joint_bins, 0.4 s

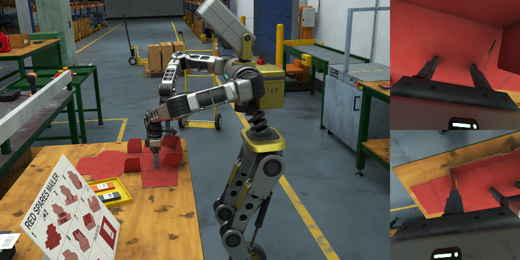R joints 96 38 -112 115 -94 71 -102, 378 -127 895, 1 0 -100, 2 100 0, 0. L joints 81 16 -108 85 82 -69 72, 438 36 815, 1 0 -100, 1 100 0, 75. Torso joints 424. Base. Camera 391 1756 1514, -7 -95 -31, -100 9 -3

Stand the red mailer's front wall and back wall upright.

135 126 139 110 143 136 142 0 128 128 128 129 128 128 128 175 128 128 128 128
